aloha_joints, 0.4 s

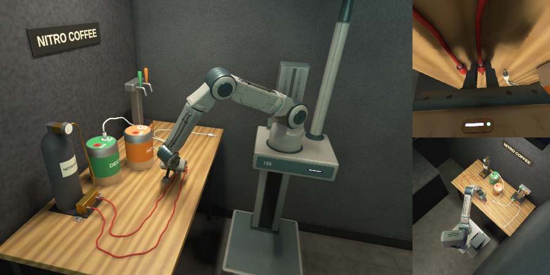R joints 53 61 -11 93 -34 51 -36, 183 -479 16, -64 -5 -77, 8 -100 0, 14. Torso joints 559. Base. Camera 1192 -129 738, -87 -19 -45, -23 97 4
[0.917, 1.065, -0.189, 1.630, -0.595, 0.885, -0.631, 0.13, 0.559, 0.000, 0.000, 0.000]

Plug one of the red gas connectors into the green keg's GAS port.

[0.962, 0.918, -0.177, 1.651, -0.511, 0.842, -0.587, 0.00, 0.559, 0.000, 0.000, 0.000]
